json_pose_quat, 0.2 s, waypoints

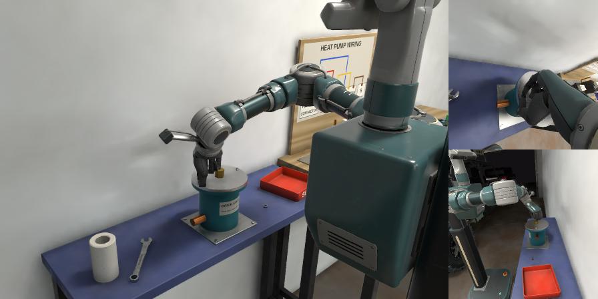R 509 -5 927, -1 0 -100, 80 -60 -1, 2, tips 18 34 105, 19 58 108, 6 44 71, -10 40 63, -21 40 56. Camera -199 606 1407, 66 -65 -38, -69 -72 2
{"arm": {"position": [0.509, -0.005, 0.927], "rotation": [0.003, -0.893, -0.449, 0.006], "gripper": 0.002, "thumb": [0.018, 0.034, 0.105], "index": [0.019, 0.058, 0.108], "middle": [0.006, 0.044, 0.071], "ring": [-0.010, 0.040, 0.063], "little": [-0.021, 0.040, 0.056]}}

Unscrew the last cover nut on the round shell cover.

{"arm": {"position": [0.509, -0.006, 0.927], "rotation": [0.003, -0.838, -0.546, 0.007], "gripper": 0.000, "thumb": [0.018, 0.042, 0.102], "index": [0.020, 0.048, 0.104], "middle": [0.006, 0.044, 0.069], "ring": [-0.010, 0.040, 0.061], "little": [-0.021, 0.040, 0.054]}}
